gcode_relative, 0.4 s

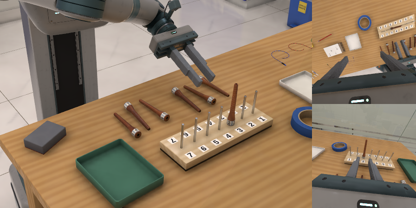R 539 198 106, 91 16 -39, 17 -99 0, 34. L 547 462 318, 0 0 -100, 0 -100 0, 128. Camera 1363 -388 700, -73 39 -56, 46 89 2

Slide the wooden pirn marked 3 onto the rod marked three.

G4 P0
